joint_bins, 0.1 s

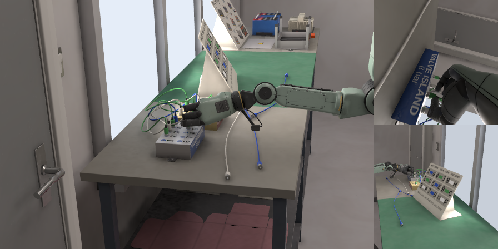R joints -6 -5 102 20 -23 -92, 670 60 76, 84 -38 -38, 45 89 10, 8, tips 22 37 129, 24 76 131, 8 52 89, -13 48 79. Torso joints 733. Base. Camera 274 1637 673, 23 -91 -35, -97 -23 -4

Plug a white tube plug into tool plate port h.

125 124 138 113 124 143 18 128 128 128 128 128 128 128 128 128 128 128 128 128 128 128 128
